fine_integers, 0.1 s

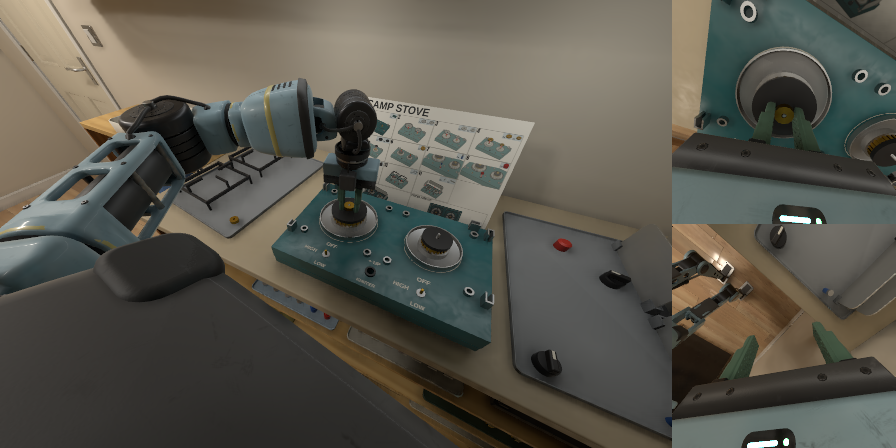R 365 -329 220, 0 1 -100, 87 -50 -1, 76. L 521 245 114, 0 0 -100, 33 -94 0, 25. Base. Head 34 46. Camera 162 44 473, 58 38 -72, 55 -83 0
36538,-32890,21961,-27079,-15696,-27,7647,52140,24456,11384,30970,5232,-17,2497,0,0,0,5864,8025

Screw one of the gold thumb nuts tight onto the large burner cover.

36536,-32866,21941,-27079,-15695,-22,7647,52167,24463,11284,31289,2774,-3,1429,8,-13,2,5860,8025
